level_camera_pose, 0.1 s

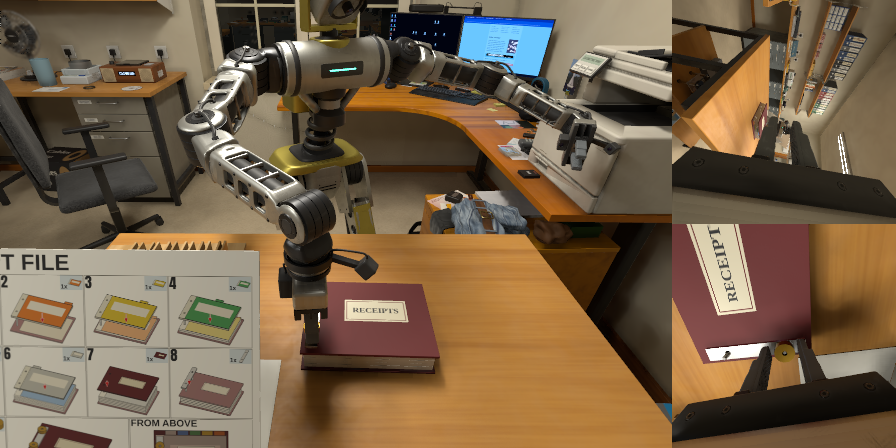R -37 461 402, 0 100 0, 8 0 -100, 36. L 574 339 793, -44 11 -89, -9 -99 -8, 19. Base. Camera 1327, 0 55 84, 100 -1 0
R491615351500600500508500400036 L643585448456511411491401492019 B500500500

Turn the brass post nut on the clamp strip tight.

R491615351500600500551500414036
